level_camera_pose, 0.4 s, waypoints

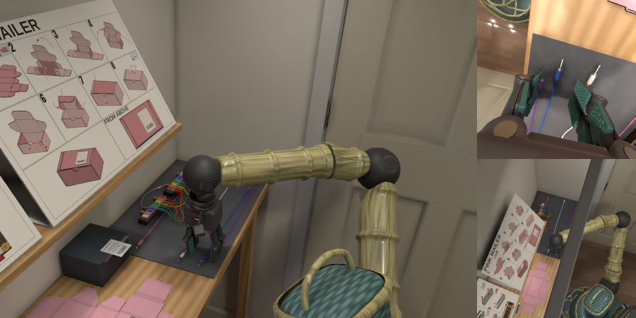R -44 734 866, 4 99 11, -94 0 35, 53. Base. Camera 763, 3 48 88, 100 -6 0
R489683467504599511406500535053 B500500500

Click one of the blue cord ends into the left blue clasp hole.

R489686467504599512406500534000
